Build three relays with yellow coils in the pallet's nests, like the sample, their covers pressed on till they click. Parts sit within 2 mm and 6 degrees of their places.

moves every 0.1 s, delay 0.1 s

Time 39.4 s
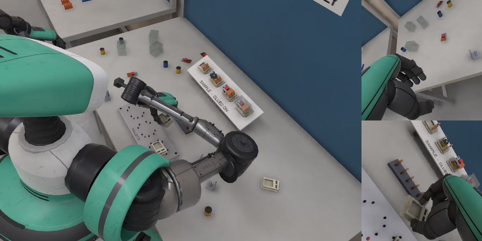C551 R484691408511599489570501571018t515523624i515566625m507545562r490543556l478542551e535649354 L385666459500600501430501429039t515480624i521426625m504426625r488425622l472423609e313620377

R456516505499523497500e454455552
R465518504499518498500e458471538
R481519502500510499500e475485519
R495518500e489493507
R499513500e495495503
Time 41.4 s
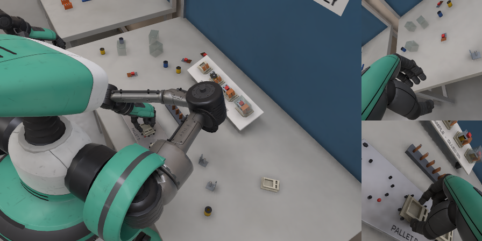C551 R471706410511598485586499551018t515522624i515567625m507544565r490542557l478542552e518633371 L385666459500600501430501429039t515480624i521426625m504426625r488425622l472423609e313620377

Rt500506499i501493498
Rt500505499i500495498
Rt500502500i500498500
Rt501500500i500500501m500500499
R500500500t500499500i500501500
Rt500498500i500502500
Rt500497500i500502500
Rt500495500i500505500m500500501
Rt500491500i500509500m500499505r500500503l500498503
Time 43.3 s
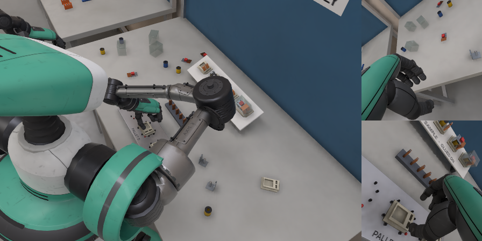C551 R481698408510598486583499555031t515515624i515579626m507544574r490541565l479539559e526621364 L384666459500600501430501429039t515480624i521426625m504426625r488425622l472423609e313620377

R557491489501490503500r500499501
R556494488501490503500
R554498487501490502500
R553499485501490502500e532500438
R553498482501489502500
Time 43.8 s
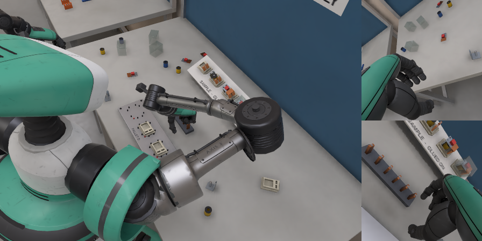C551 R512696402507599489571502570035t515512624i515581626m507544574r490540566l479539560e546617335 L385666459500600501430501429039t515480624i521426625m504426625r488425622l472423609e313620377

R553499480501489503500
R551501477502489503500e517524423
R551502474502490502500e508528422
R551501472502490502500e499529424
R550502470502489502500e489530428
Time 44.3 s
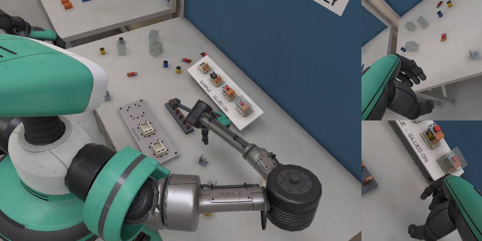C551 R537696390504600493556503583035t515512624i515581626m507544574r490540566l479539560e552627297 L385666459500600501430501429039t515480624i521426625m504426625r488425622l472423609e313620377

R550503468502489502500
R550503466502490501500
R549503464501490502500
R546502462501489502500
R543502461502489502500
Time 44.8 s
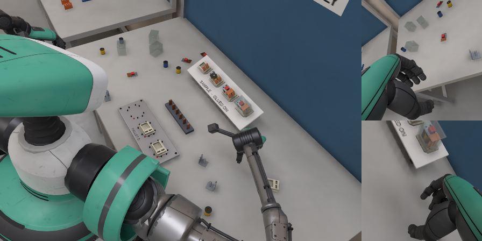C551 R561697372501600497540502592035t515512624i515581626m507544574r490540566l479539560e542640268 L385666459500600501430501429039t515480624i521426625m504426625r488425622l472423609e313620377

R541502460502489501500e476516470
R539502460502489501500
R531506466502491501500
R523513475501494501500
R513515487500496500500
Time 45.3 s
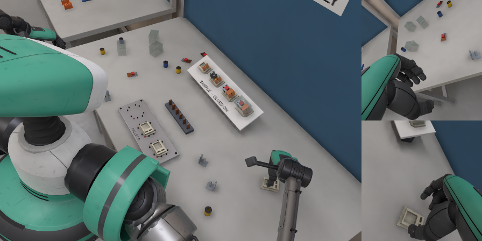C551 R576700356499600500527500596035t515512624i515581626m507544574r490540566l479539560e533645258 L385666459500600501430501429039t515480624i521426625m504426625r488425622l472423609e313620377

R506513495
R501508500
hold
hold
hold
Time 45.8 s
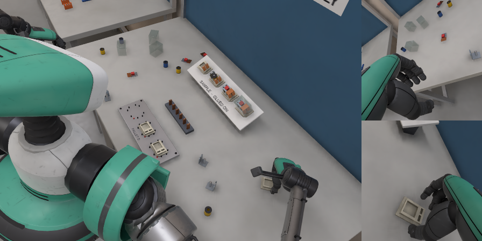C551 R577704355500600500525500597035t515512624i515581626m507544574r490540566l479539560e533645258 L385666459500600501430501429039t515480624i521426625m504426625r488425622l472423609e313620377

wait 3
R500499501
hold
hold
R500500500
hold
R500502500
R500505501
R499509501
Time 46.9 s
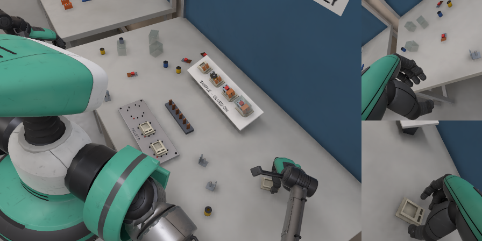C551 R577704355500600500525500597035t515512624i515581626m507544574r490540566l479539560e533645258 L385666459500600501430501429039t515480624i521426625m504426625r488425622l472423609e313620377

R499511501
R499510500
hold
hold
Rt500502500i500498500
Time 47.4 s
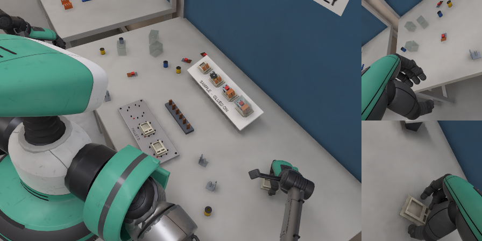C551 R577709356500600500525500597035t515512624i515581626m507544574r490540566l479539560e534644259 L385666459500600501430501429039t515480624i521426625m504426625r488425622l472423609e313620377

R499500500t500506500i500495500
R499500499
Rt500505500i500495500
Rt500504500i500494500
Rt500504500i500494500
Rt500504500i500494500
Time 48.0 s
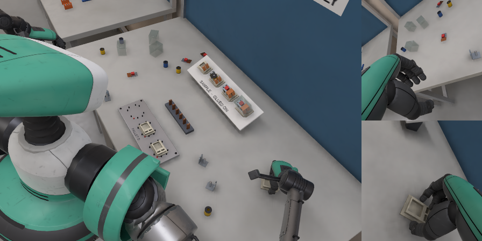C551 R577709355500600500525500597023t515520624i515572626m507544574r490540566l479539560e534644258 L385666459500600501430501429039t515480624i521426625m504426625r488425622l472423609e313620377

Rt500504500i500494500
Rt500504500i500493500
Rt500501500i500493500
Rt500503500i500495499
Rt501509498i502491497m500500499r500500498l500501498
Rt501516497i502487496m500500497r500500497l501500497
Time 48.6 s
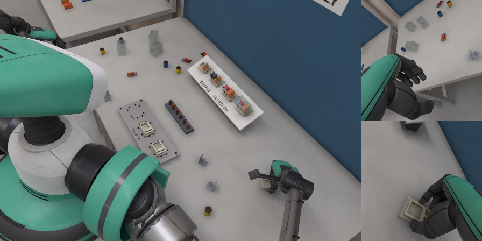C551 R577708356500600500525500597019t515521625i515567626m507544574r490540565l479539559e534644258 L385666459500600501430501429039t515480624i521426625m504426625r488425622l472423609e313620377

Rt501517496i502486496l501500497
Rt501517496i502485496m500500497r500500497l501501497
Rm500500497r500500497l501501497
Rt501516497m500500497
Rm500500497r500500497l500500498
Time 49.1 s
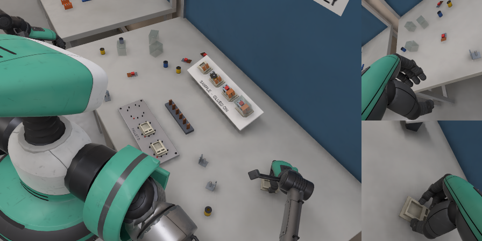C551 R577708355500600500525500597017t515523625i515567626m507544569r490540561l479540554e534644258 L385666459500600501430501429039t515480624i521426625m504426625r488425622l472423609e313620377

hold
R500496500t501516496m500500497r500501497l500500498
R500490499
R501479500m500500497l500501498e497505498
R501471501m500501498r500501499
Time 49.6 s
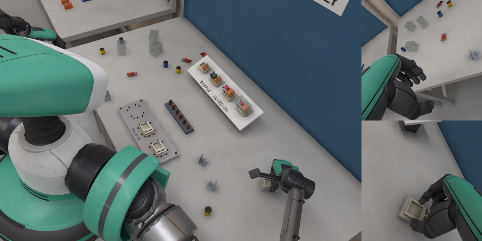C551 R577705355500600500525500597017t515523625i515567626m507544565r490541557l479540552e533645258 L385666459500600501430501429039t515480624i521426625m504426625r488425622l472423609e313620377

R500467501
R499471500
R499481500m500500499r499501499l500501500
hold
hold
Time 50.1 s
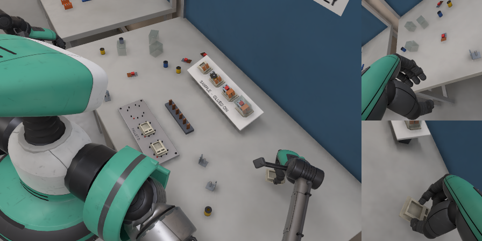C551 R577693356500600500525500597017t515523625i515567626m507545563r490543556l478542551e532645257 L385666459500600501430501429039t515480624i521426625m504426625r488425622l472423609e313620377

hold
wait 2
B500503499
B501511496
R499499500 B501521493
B502531489
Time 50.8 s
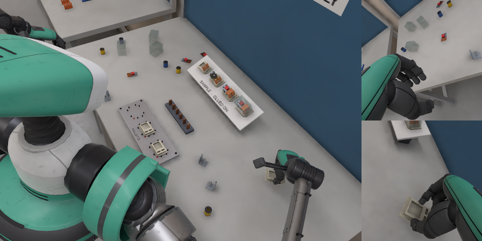C551 R576694355499600500526500597017t515523625i515567626m507545562r490543556l478542551e528645259 L384666460500600501429501429039t515480624i521426625m504426625r488425622l472423609e311620380

B503540486
B504548483
B504553481
B504558479
B504561478
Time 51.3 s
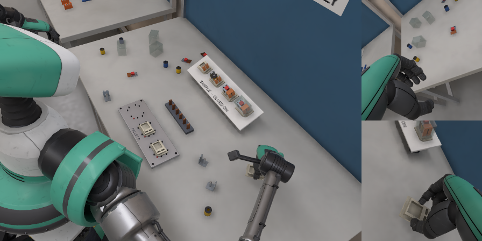C551 R555693361500600500532500595017t515523625i515567626m507545562r490543556l478542551e504645266 L371666478500600501425501434039t515480624i521426625m504426625r488425622l472423609e294620401

B505563478
B505562478
B505560479
B504556480
B504551482
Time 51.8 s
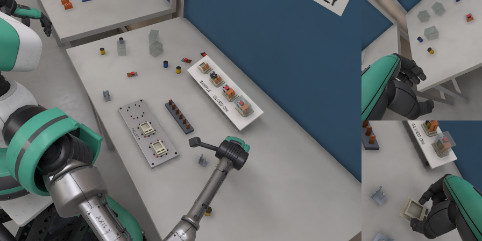C551 R534693369500600500538500593017t515523625i515567626m507545562r490543556l478542551e474645278 L358666497501600501421501439039t515480624i521426625m504426625r488425622l472423609e275620428

B503544484
B502536487
B501527490
B501517494
hold
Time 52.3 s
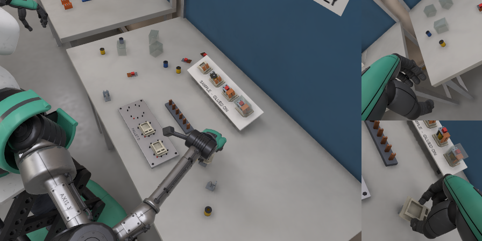C551 R520693374500600500542500591017t515523625i515567626m507545562r490543556l478542551e458645286 L350666511501600500418501443039t515480624i521426625m504426625r488425622l472423609e266620444

hold
hold
hold
hold
hold
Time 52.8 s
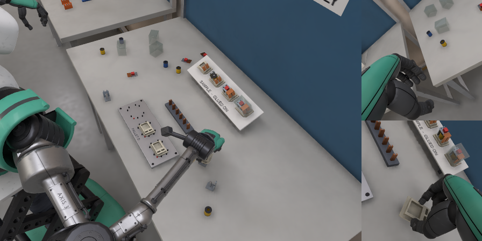C551 R520693374500600500543500590017t515523625i515567626m507545562r490543556l478542551e458645286 L351666511500600501418501443039t515480624i521426625m504426625r488425622l472423609e266620444

hold
hold
hold
hold
R498499502
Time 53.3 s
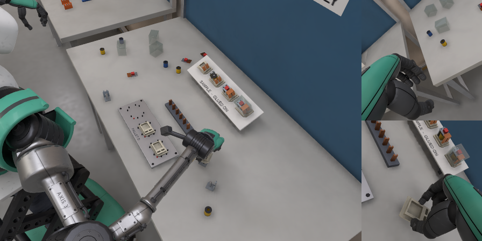C551 R520693374500600500543500591017t515523625i515567626m507545562r490543556l478542551e458645286 L351666511500600501418501443039t515480624i521426625m504426625r488425622l472423609e266620444

R492499513500503500500
R484500525500506500500
R475501535500509500500
R469502540500511500500
R466502542501512500500e519492516
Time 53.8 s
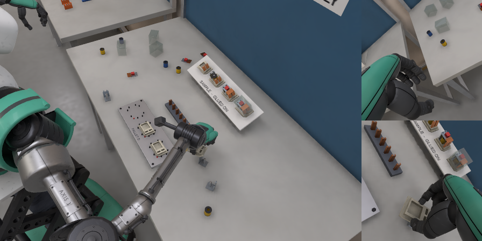C551 R511694387500600500553501585017t515523625i515567626m507545562r490543556l478542551e463642289 L351666511500600501418501443039t515480624i521426625m504426625r488425622l472423609e266620444

R465501542501512500500e522493519
R464500540501512500500
R461500539501512500500
R460501538500512500500
R459499538500512500500
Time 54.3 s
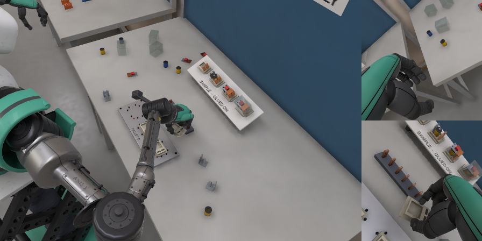C551 R493694407500600501569500573017t515523625i515567626m507545562r490543556l478542551e476636303 L351666511500600501418501443039t515480624i521426625m504426625r488425622l472423609e266620444

R457499535501512500500
R455499533501512500500e526480561
R454500531501511500500e521479567
R455499530500511500500e516481570
R456502527500510501500e508487570
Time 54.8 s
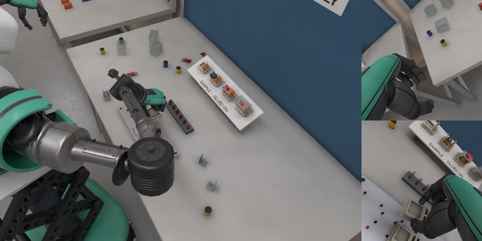C551 R473694422501600502581498559017t515523625i515567626m507545562r490543556l478542551e488626334 L351666511500600501418501443039t515480624i521426625m504426625r488425622l472423609e265620444

R460505523500509501500
R474511515500506501500
R488515506
R498516500
R501513499
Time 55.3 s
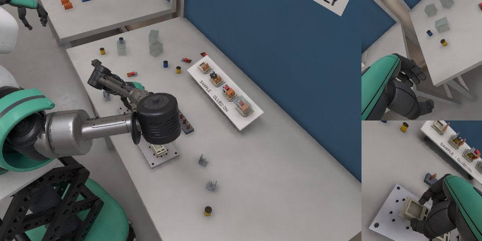C551 R459699430500600501587500550017t515523625i515567626m507545562r490543556l478542551e489627353 L351666512500600501418501443039t515480624i521426625m504426625r488425622l472423609e266621444

R501507500
R500503500
R500500500t502515496
hold
hold
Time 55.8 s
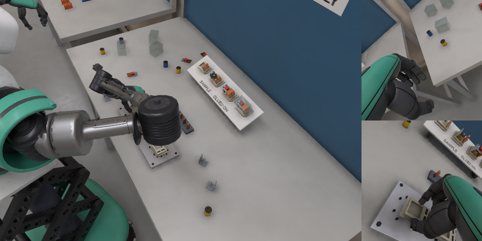C551 R459702430500600501587500550017t515523624i515567626m507545562r490543556l478542551e489628353 L351666512500600501418501443039t515480624i521426625m504426625r488425622l472423609e266621444

R498501502500501499500
R497502505
hold
R499500502
hold
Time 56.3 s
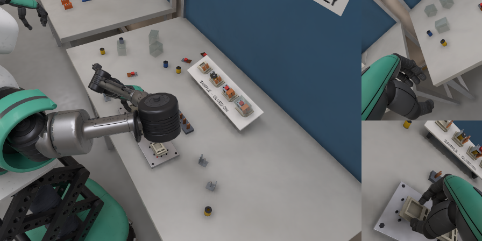C551 R459702431501600501587499549017t516523624i515567626m507545562r490543556l478542551e489628356 L351666512500600501418501443039t515480624i521426625m504426625r488425622l472423609e266621444

hold
hold
hold
R500501500499499499500
R500501500499498499500
R501502500
